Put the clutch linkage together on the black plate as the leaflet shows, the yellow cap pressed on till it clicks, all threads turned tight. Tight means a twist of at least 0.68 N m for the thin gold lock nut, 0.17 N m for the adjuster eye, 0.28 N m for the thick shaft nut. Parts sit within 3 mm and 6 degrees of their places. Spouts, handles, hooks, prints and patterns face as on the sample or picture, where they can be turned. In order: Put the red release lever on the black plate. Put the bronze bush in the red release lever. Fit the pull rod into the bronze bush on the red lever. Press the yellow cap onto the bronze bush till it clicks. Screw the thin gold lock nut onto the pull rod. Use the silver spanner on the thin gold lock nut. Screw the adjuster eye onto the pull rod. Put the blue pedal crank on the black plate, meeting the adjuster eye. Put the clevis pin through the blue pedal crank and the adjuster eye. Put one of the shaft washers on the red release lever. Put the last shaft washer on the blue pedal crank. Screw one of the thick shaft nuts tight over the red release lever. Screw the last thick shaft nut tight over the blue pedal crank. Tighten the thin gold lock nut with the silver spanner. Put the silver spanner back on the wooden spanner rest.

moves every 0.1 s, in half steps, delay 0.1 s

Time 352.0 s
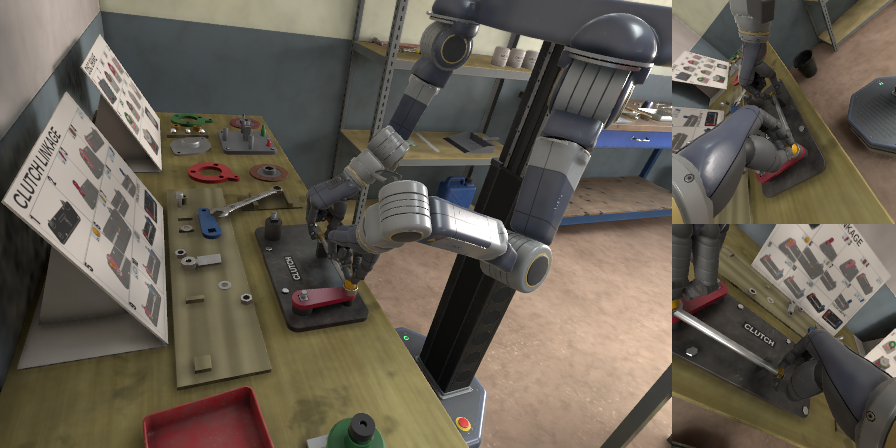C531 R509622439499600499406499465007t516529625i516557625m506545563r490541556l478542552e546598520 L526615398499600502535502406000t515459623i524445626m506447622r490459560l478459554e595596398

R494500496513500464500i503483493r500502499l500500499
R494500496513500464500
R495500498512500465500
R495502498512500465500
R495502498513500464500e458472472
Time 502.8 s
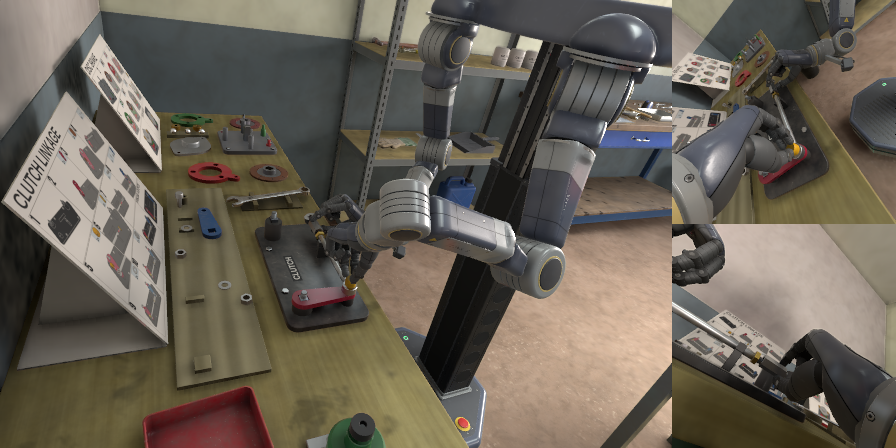C531 R507622451410525466476403491005t516533623i516561625m507545563r489542556l478541551e587600534 L525614398497600503536504407003t515462624i524444625m506444625r490460566l478460559e598594392

R498500501
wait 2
R500500500504502494500
R499500498507502486500
R497498499510502477500e538488508
R497496499512502471500
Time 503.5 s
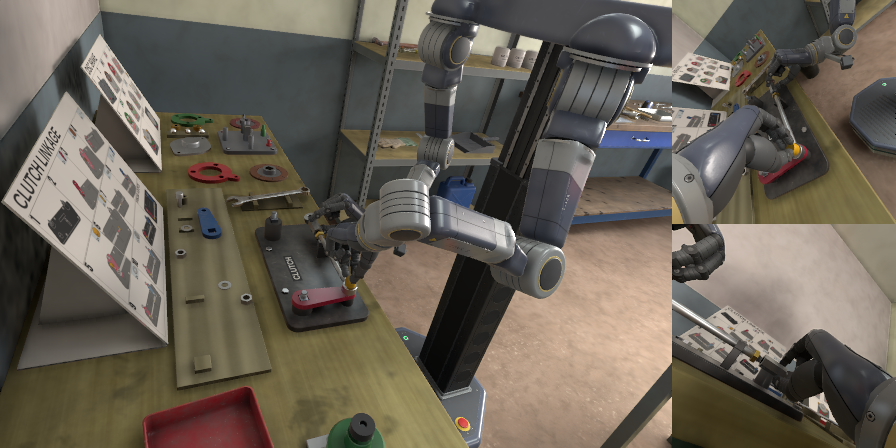C531 R506623451411533468469406487005t516533623i516561625m507545563r489542556l478541551e591598535 L525614398497600503536504407003t515462624i524444625m506444625r490460566l478460559e598594392

R499496498512500476500
R499496498508500484500
R498498501504500490500
hold
hold
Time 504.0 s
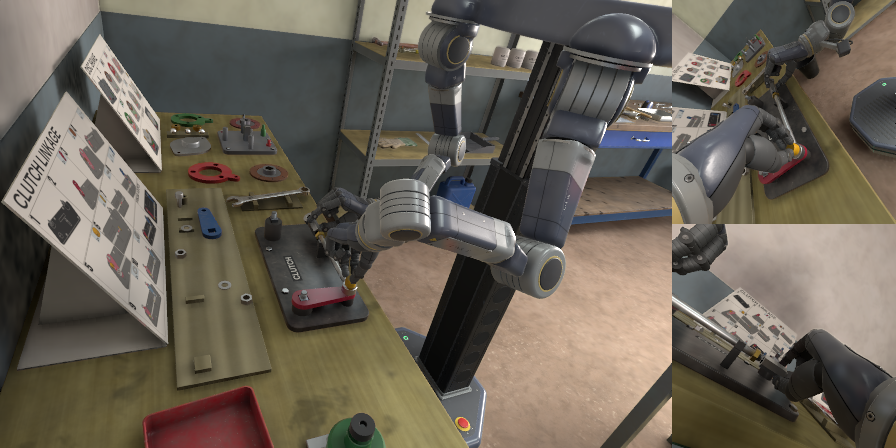C531 R506623452419550472453414481005t516533623i516561625m507545563r489542556l478541551e597597536 L525614398497600503536504407003t515462624i524444625m506444625r490460566l478460559e597594392

hold
R501500497
R503498497
R502498495
R502498495
R502500495
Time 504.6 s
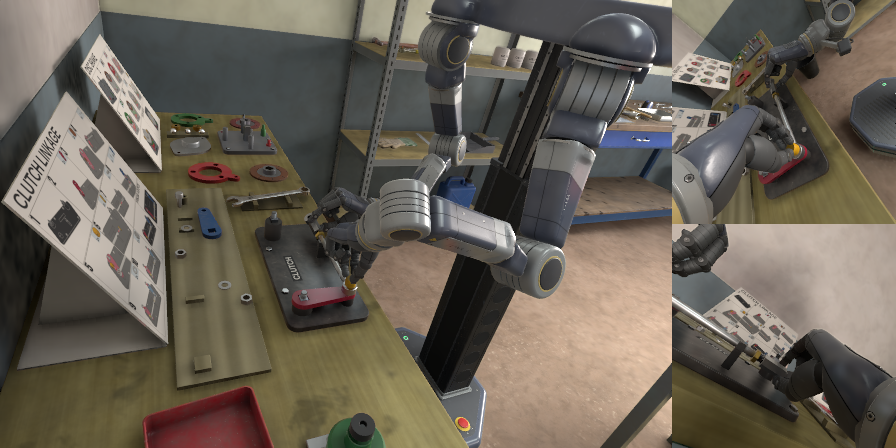C531 R507622451418550471454414480005t516533623i516561625m507545563r489542556l478541551e596597536 L525614398497600503536504407003t515462624i524444625m506444625r490460566l478460559e597594392

R500500496
R500500496
R500500496t502518495i503481493
R502500495
hold
